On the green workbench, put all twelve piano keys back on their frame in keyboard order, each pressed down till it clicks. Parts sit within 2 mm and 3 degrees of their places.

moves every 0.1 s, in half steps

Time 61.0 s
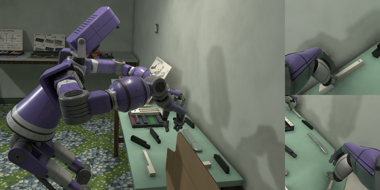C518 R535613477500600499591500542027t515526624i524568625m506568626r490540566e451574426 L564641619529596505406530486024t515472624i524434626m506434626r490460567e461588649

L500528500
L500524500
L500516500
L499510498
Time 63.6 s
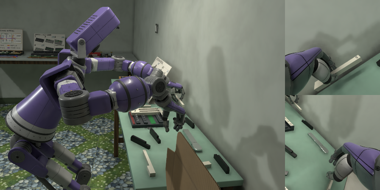C518 R535613477500600499591500542027t515526624i524568625m506568626r490540566e451574426 L564629619529595505406530486009t515467624i523443625m506443625r490459557e460582650

hold
hold
hold
L500496500
L499494498
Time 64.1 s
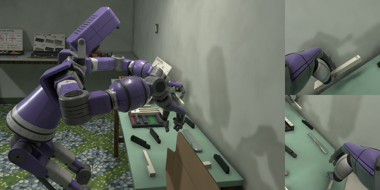C518 R535613477500600499591500542027t515526624i524568625m506568626r490540566e451574426 L564628619529596505406530486009t515466624i523443625m506443625r490458556e460582650

L491494492498492501500
L477498483498482501500
L455500464498464504500
L439500451498448504500
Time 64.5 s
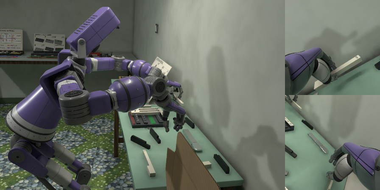C518 R535613477500600499591500542027t515526624i524568625m506568626r490540566e451574426 L559627616527596507408528473009t515466624i523443625m506443625r490458556e461582650

L424498437496436505500e537498459
L416500433496430505500e547498443
L413500433496428505500e552506430
L412500432496426505500e553502419
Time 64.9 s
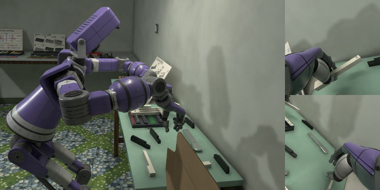C518 R535613477500600499591500542027t515526624i524568625m506568626r490540566e451574426 L542627603519597515431524432009t515466624i523443625m506443625r490458556e470583639

L414500430494426505500e551460413
L411500430494426505500e547408403
L412498434495426504500e536388396
Re500500500 L412496439495426504500e523410402
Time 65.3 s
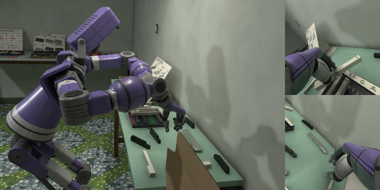C518 R535613477500600499591500542027t515526624i524568625m506568626r490540566e451574426 L523627588509598518474520405009t515466624i523443625m506443625r490458556e479568620

L423498446494434502500e512442420
L436504453496446501500e508474441
L456516466497462502500e503478455
L474528480497478502500e499466453
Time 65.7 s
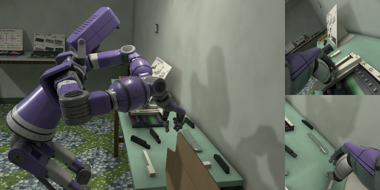C518 R535613477500600499591500542027t515526624i524568625m506568626r490540566e451574426 L510628579503598517510517402009t515466624i523443625m506443625r490458556e481560607

L490526493498490501500e496466462
L496520498e497482477
L500512500e500496490
Lt502488496i500504499m499504499r500499499
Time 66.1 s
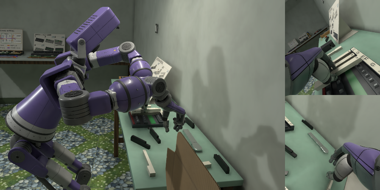C518 R535613477500600499591500542027t515526624i524568625m506568626r490540566e451574426 L508633578502599517517516403009t515466624i523443625m506443625r490458556e481556601

hold
hold
hold
L502498499501498502500
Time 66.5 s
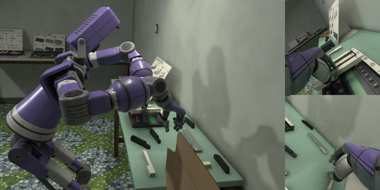C518 R535613477500600499591500542027t515526624i524568625m506568626r490540566e451574426 L508633578501599516516516403009t515466624i524442626m506442626r490457555e481556601

L502498496502496503500
L502504496
L500510497
L500512500
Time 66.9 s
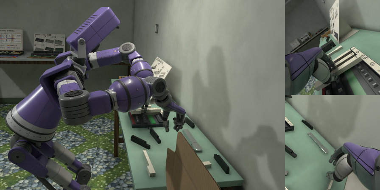C518 R535613477500600499591500542027t515526624i524568625m506568626r490540566e451574426 L508634577500598518518517403009t515465624i524442626m506442626r490457555e481557600

L500510503
L500508503
L498508504
L498506504
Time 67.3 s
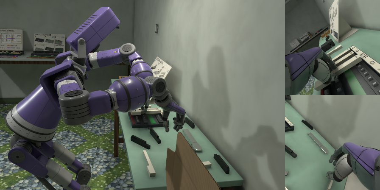C518 R535613477500600499591500542027t515526624i524568625m506568626r490540566e451574426 L508636578500598518518517403009t515465624i524442626m506442626r490457555e481558600

L500504503
L501504502
L500506500
L500506500i498506498
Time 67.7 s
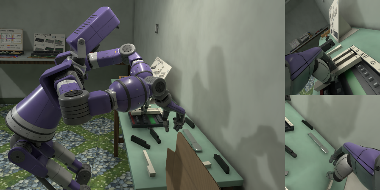C518 R535613477500600499591500542027t515526624i524568625m506568626r490540566e451574426 L508636578500598518518517403009t515466624i524442626m506442625r490457555e481558600

hold
hold
L500498500
L500490500
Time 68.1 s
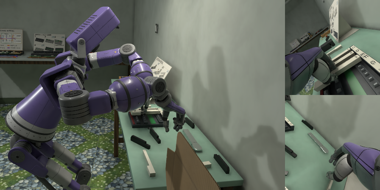C518 R535613477500600499591500542027t515526624i524568625m506568626r490540566e451574426 L508636578500598518518517403009t515466624i523442626m506442625r490457555e481558601

L500484500
L500482500
hold
Lt500489496
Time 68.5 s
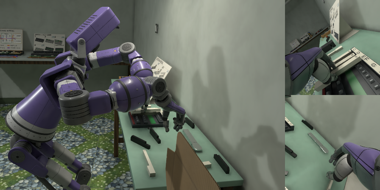C518 R535613477500600499591500542027t515526624i524568625m506568626r490540566e451574426 L508633578500598518518517403009t515466624i523442626m506442626r490457555e481556601

hold
hold
L500498497501500502500
L502498496502502503500
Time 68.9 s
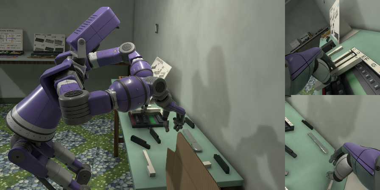C518 R535613477500600499591500542027t515526624i524568625m506568626r490540566e451574426 L508633578499598518518518403009t514466624i523442625m506442626r490457555e481557601

L501498494504504502500e503512498
L502498496504504502500e506520498
L502502496e504516499
L502508499
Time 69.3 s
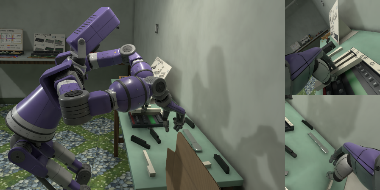C518 R535613477500600499591500542027t515526624i524568625m506568626r490540566e451574426 L508633577498598520515520403009t514466624i523442625m506442626r490457555e482559600

L500510500
L498512501
L498512501
L500510503
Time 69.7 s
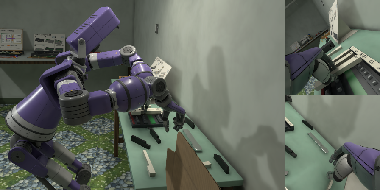C518 R535613477500600499591500542027t515526624i524568625m506568626r490540566e451574426 L508635577498598520515520403009t514466624i523442625m506442626r490457555e482561600

L500506503
L500504503
L500504503
L500504503
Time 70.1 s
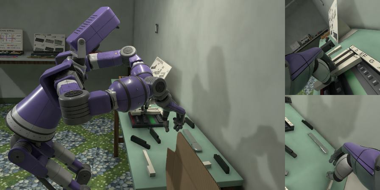C518 R535613477500600499591500542027t515526624i524568625m506568626r490540566e451574426 L508636578498598520515520403009t514466624i523443625m506442625r490457555e482561601

L500506500
L500506500
hold
hold
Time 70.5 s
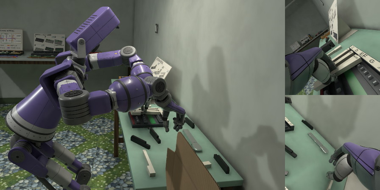C518 R535613477500600499591500542027t515526624i524568625m506568626r490540566e451574426 L508636578498598520515520403009t514466624i523443625m506443625r490457555e482562601

L500498500
L500488500
L500480500e496480495
L500476500e494472495
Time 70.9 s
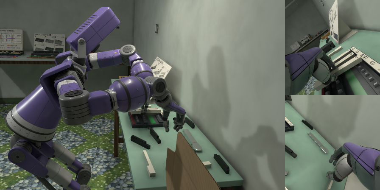C518 R535613477500600499591500542027t515526624i524568625m506568626r490540566e451574426 L508634578498598520515520403009t514466624i523443625m506442626r490457555e482560601

L500484500
hold
hold
hold
L500500497503496500500
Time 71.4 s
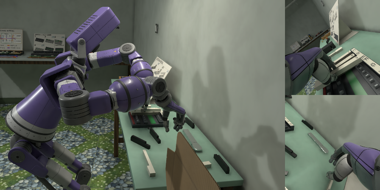C518 R535613477500600499591500542027t515526624i524568625m506568626r490540566e451574426 L508632578498598520516520403009t514466624i523443625m506442626r490457555e481557600

L502502496504494502500e505518494
L502502496504494502500
L502504499503494500500e506524501
L500506500e505524506
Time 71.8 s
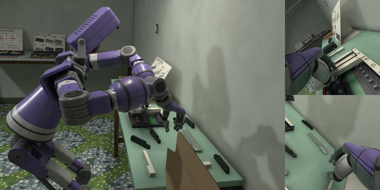C518 R535613477500600499591500542027t515526624i524568625m506568626r490540566e451574426 L509633577497597522519523405009t514466624i523443625m506442626r490457555e482561599

L500510500e505524506
L500512500500500500500t502489497m500505498
L500512500
L500510503
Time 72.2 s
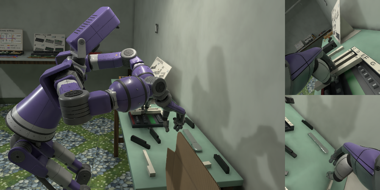C518 R535613477500600499591500542027t515526624i524568625m506568626r490540566e451574426 L509635577496597523520523405009t514466624i523443625m506442626r490457555e483565600

L499508506
L499506506
L500504503
L500504500
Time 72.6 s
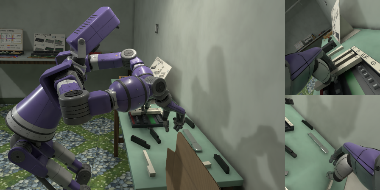C518 R535613477500600499591500542027t515526624i524568625m506568626r490540566e451574426 L508636578496597523520523405009t514466624i523443625m506442625r490457555e483565601

L500506500
hold
hold
Lt501491498i500504499m500503499
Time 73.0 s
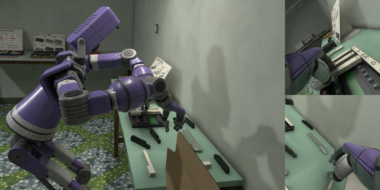C518 R535613477500600499591500542027t515526624i524568625m506568626r490540566e451574426 L508637578496597523520523405009t514466624i523443625m506443625r490457555e483566601

L500502500t500497500i500501500m500501500
Lt500501500i500499500m500499500
Li499498500
Lt500501499i500498500m500498500
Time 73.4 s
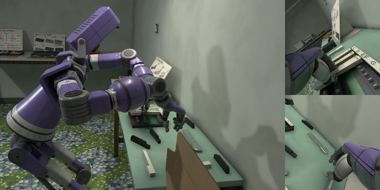C518 R535613477500600499591500542027t515526624i524568625m506568626r490540566e451574426 L508637578496597523520523405012t514468624i523442625m506442625r490457555e483566601

Lt500502499i500497500m500497500
Lm500496501
Li500497500
Lt500499500m500497501
